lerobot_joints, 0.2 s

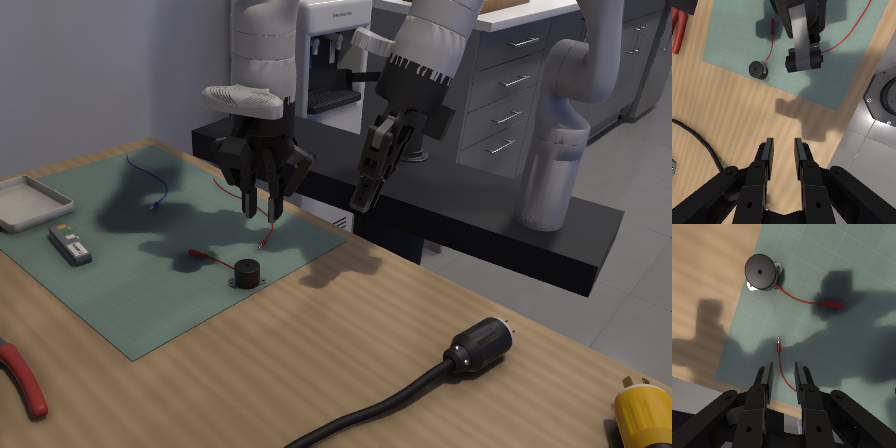R joints 34 59 -13 37 12 85 -26, 585 84 57, 0 0 -100, 28 -96 0, 25. L joints 14 20 8 103 -14 38 82, 568 226 115, 34 -15 -93, -93 -21 -30, 24. Camera 1126 512 418, -75 -44 -49, -54 84 7
{"right_j1.pos": 34.4, "right_j2.pos": 58.7, "right_j3.pos": -13.4, "right_j4.pos": 37.3, "right_j5.pos": 11.6, "right_j6.pos": 84.9, "right_j7.pos": -26.2, "right_grip.pos": 29, "left_j1.pos": 13.8, "left_j2.pos": 19.7, "left_j3.pos": 7.9, "left_j4.pos": 102.5, "left_j5.pos": -14.5, "left_j6.pos": 38.1, "left_j7.pos": 82.2, "left_grip.pos": 28}

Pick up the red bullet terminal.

{"right_j1.pos": 34.6, "right_j2.pos": 59.8, "right_j3.pos": -13.3, "right_j4.pos": 35.2, "right_j5.pos": 11.4, "right_j6.pos": 86.0, "right_j7.pos": -26.2, "right_grip.pos": 29, "left_j1.pos": 13.7, "left_j2.pos": 19.9, "left_j3.pos": 7.8, "left_j4.pos": 102.4, "left_j5.pos": -14.5, "left_j6.pos": 38.0, "left_j7.pos": 82.5, "left_grip.pos": 28}
